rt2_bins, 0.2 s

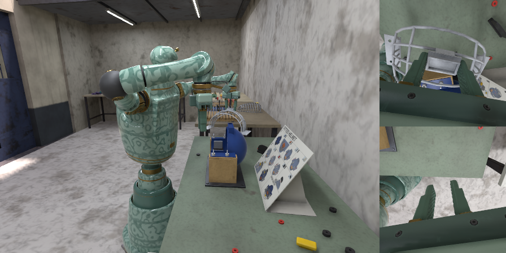R 456 -359 1130, 0 0 -100, 50 -87 0, 27. L 415 381 1063, 0 -1 -100, 98 -18 0, 50. Base. Camera 689 -1061 1327, -36 90 -26, 93 37 -2

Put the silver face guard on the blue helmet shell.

0 128 128 128 128 128 128 193 120 97 142 128 129 157 163 128 128 128
